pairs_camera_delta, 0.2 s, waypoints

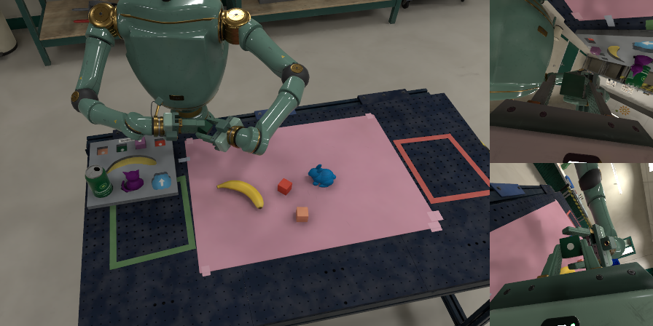R -146 -120 1388, 98 -1 21, 19 -35 -92, 35. L -129 -115 1389, -77 -24 60, -54 74 -40, 58. Base. Camera 1170, -1 -64 -77

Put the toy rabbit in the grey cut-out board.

R: position x=-6 y=-4 z=+1 grip=-10 | L: position x=+10 y=+3 z=-8 | base forward=+0 left=+0 turn_left=+0.0
